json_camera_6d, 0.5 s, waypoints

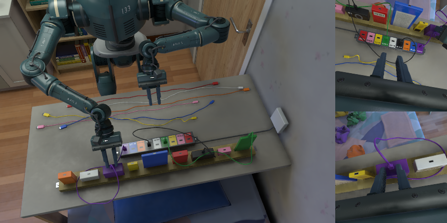R -220 206 1007, 13 96 26, -98 16 -10, 23. L -52 -40 1030, 10 92 38, -98 15 -10, 23. Base. Camera 1052, 0 -53 -85
{"right": {"position": [-0.220, 0.206, 1.007], "rotation": [0.134, 0.241, -0.961, -0.982, 0.163, -0.097], "gripper": 0.023}, "left": {"position": [-0.052, -0.040, 1.030], "rotation": [0.147, 0.368, -0.918, -0.984, 0.149, -0.098], "gripper": 0.023}, "base": [0.000, 0.000, 0.000]}

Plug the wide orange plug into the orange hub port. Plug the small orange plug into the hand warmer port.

{"right": {"position": [-0.245, 0.106, 0.980], "rotation": [0.422, 0.370, -0.828, -0.904, 0.245, -0.352], "gripper": 0.023}, "left": {"position": [0.075, -0.077, 1.076], "rotation": [-0.289, 0.630, -0.721, -0.943, -0.057, 0.327], "gripper": 0.023}, "base": [0.000, 0.000, 0.000]}
